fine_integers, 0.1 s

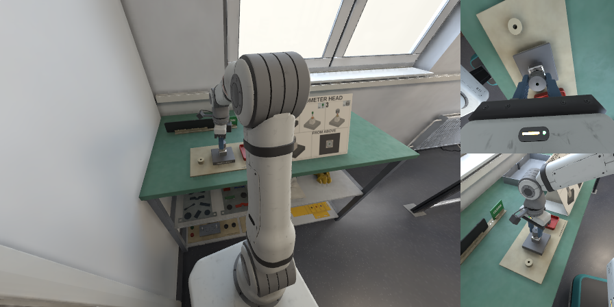R 540 -39 97, 0 1 -100, 92 -40 0, 33. Camera 1 121 560, 68 -26 -68, -35 -94 0
53999,-3950,9729,-26260,-17144,-34,3337

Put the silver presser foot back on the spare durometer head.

53981,-4032,9706,-28498,-13221,66,4837
